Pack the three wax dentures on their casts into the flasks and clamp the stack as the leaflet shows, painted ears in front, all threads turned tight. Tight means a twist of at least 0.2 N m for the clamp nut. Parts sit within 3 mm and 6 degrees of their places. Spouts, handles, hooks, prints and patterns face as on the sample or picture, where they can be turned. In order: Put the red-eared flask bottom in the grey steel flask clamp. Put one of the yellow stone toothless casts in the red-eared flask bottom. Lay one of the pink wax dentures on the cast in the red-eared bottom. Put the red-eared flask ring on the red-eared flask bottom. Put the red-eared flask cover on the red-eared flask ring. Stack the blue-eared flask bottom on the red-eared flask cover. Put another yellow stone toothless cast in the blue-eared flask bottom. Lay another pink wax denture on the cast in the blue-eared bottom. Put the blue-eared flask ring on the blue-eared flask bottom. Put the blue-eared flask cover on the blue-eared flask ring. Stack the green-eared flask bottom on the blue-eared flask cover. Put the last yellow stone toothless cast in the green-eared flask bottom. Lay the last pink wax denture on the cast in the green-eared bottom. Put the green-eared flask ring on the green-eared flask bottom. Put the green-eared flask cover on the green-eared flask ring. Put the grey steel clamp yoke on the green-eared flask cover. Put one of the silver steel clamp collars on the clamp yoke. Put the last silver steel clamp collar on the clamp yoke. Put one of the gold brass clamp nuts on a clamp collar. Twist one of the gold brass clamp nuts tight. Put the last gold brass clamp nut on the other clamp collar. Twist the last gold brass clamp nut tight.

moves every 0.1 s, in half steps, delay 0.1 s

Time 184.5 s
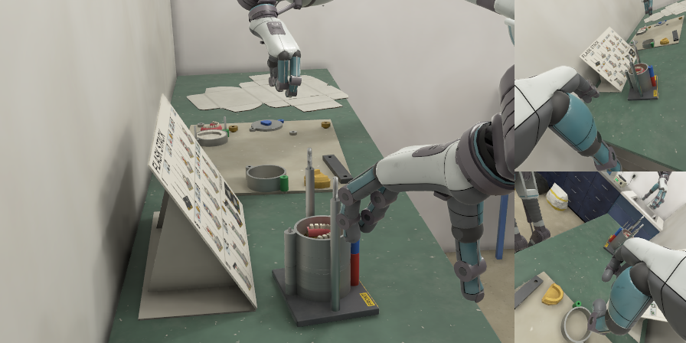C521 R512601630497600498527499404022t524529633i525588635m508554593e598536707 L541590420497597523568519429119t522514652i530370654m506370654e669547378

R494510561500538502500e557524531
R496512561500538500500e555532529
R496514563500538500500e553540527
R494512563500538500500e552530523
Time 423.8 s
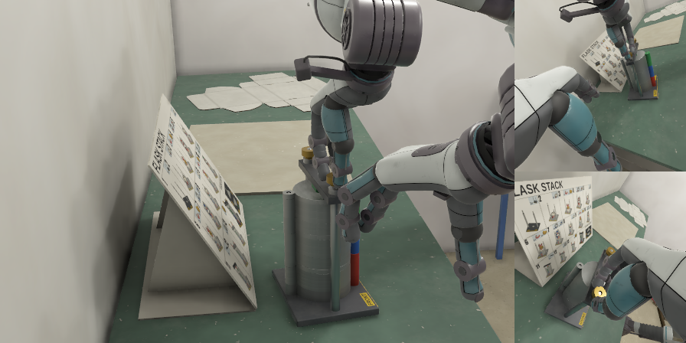C521 R526593490501600500481500598016t521540653i534576654m508576654e544520571 L541590420497597522568519429119t522514652i530370654m506370654e669548378

R500500500500496500500t500499500
R500500500500480500500i500501500m500501500
R500500500500458500500t500498500m500501500
R502500500500428500500t500494500i500505500m500505500e500474538
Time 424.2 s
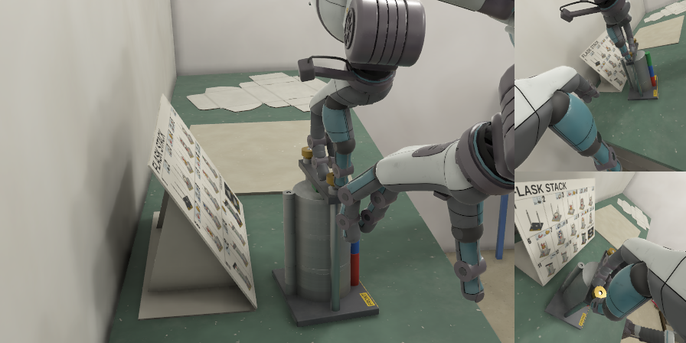C521 R526593490501600500474500597019t521538653i534578654m508578654e544520572 L541590420497597523568519429119t522514652i530370654m506370654e669548378

R502500502498406500500i500507500m500507500e492482561
R502498502498396500500t501496500m501507499
R502500504498394500500i500502500m501502500
R502500504500394500500i500499500
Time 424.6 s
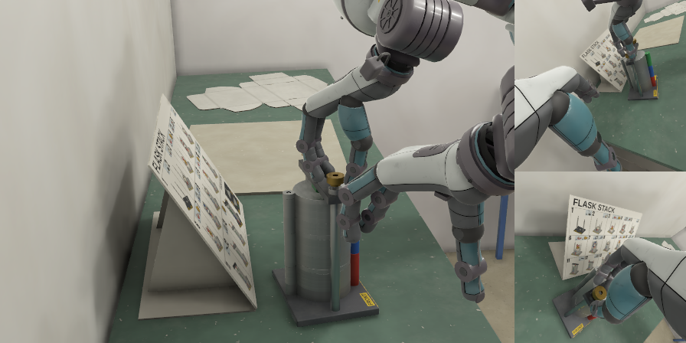C521 R527593490501600500423500563032t521533653i534585654m509585654e543516583 L542590420497597523568519429119t522514652i530370654m506370654e669547378

R502502504498394500500
R500500504498394500500
R501500506498394498500
R498500504498398498500e495544613
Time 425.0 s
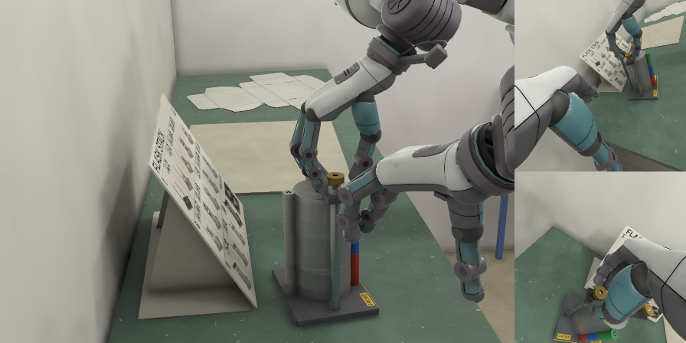C521 R527593490499600502400500491032t521532653i534584654m509585654e540519605 L541590420497597523568519429119t522514652i530370654m506370654e669547378

R498502504496404498500
R498500502496414498500e508516578
R498500502498424496500e515482551
R498498500498430496500e514478537
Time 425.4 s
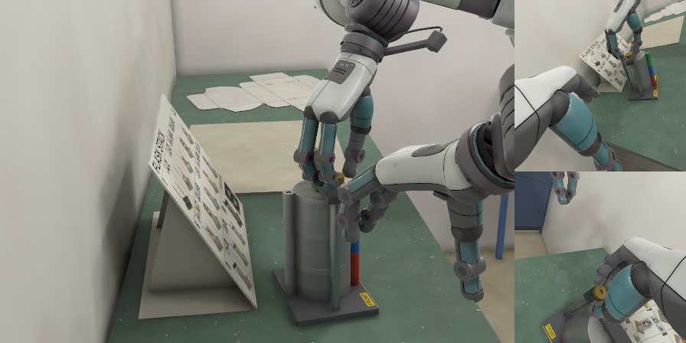C521 R527594491498600502430500428032t521532653i534584654m509585654e540525624 L541590420497597522568519429119t522514652i530370654m506370654e669548378

R498500500498432496500
R496500500498434498500e492546519 Le498498500
R494504503498434498500
R494502503500434496500
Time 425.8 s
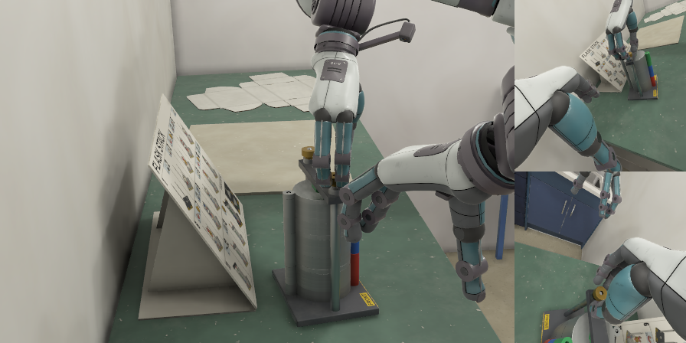C521 R527593491498600501474500403032t521532653i534584654m509585654e541526629 L542590420497597523568519429119t522514652i530370654m506370654e669547378

R496500500500430496500
R498500498500428496500e481574466
R498502496502422498500
R498500496502412498500
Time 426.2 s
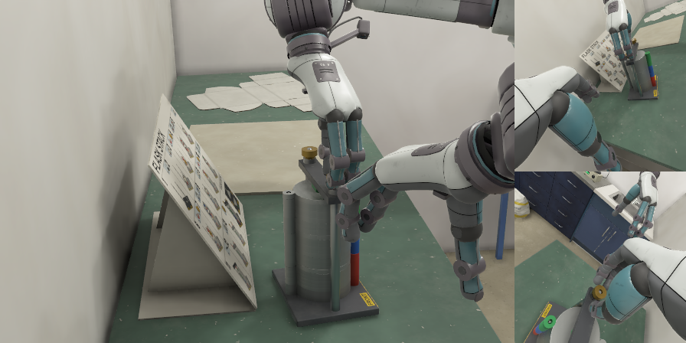C521 R526593492498600499525500403032t521532653i534584654m509585654e537542627 L541590420497597522568519429119t522514652i530370654m506370654e669547378

R498502496502404498500e482550403
R498502496502398498500
R500500496504394498500e494514378
R502500496504392500500e502498375
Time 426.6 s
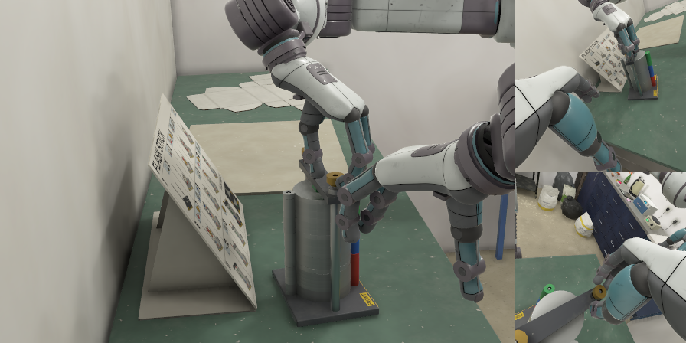C521 R525594491498600498580500440032t521532653i534584654m509585654e534553609 L541590420497597522568518429119t522514652i530370654m506370654e669547378

R502498496504400500500e507480385
R502498496504420500500e512456414
R500500498504446500500e510450441
R500496500504474500500
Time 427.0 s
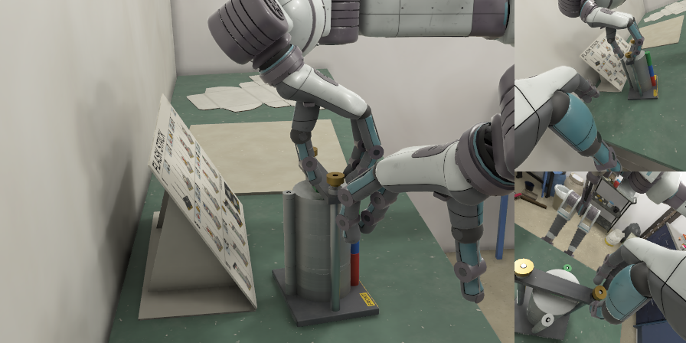C521 R525594491500600497600501507032t521532653i533584654m509585654e535550588 L541590420497597522568518429119t522514652i530370654m506370654e669547378

hold
hold
hold
Rt500502500i500499500m500497500e502486502
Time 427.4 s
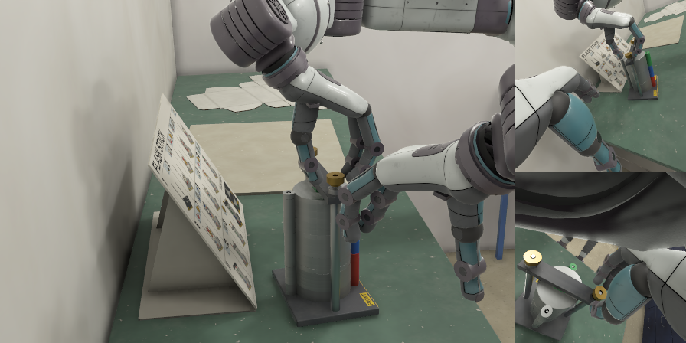C521 R525593491500600499598500518032t521532653i533584654m509585654e536546584 L541590420497597522568519429119t522514652i530370654m506370654e669547378

R502500500500502500500t500505500i500496500m500495500
Rm500495500
R500502500500502500500t500504500i500496500m500495500
R498500500t500504500i500496500m500495500
